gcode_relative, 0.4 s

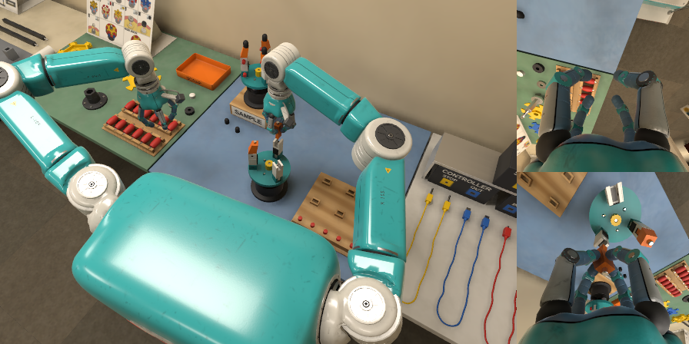R 459 50 248, -1 0 -100, 15 99 0, 15, tips 0 -14 122, 14 0 122, 0 15 122, -15 0 122. L 368 388 224, 0 0 -100, -60 -80 0, 44, tips 0 29 123, 29 0 123, 0 -29 123, -29 0 123. Base. Camera -127 -173 932, 51 25 -82, 42 -91 -2

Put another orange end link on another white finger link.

T1 G91 G1 X0.2 Y1.5 Z-7.5 A0.1 B0.0 C0.7 S0.4
T2 G91 G1 X0.0 Y0.0 Z0.0 A0.0 B0.0 C0.0 S44.5
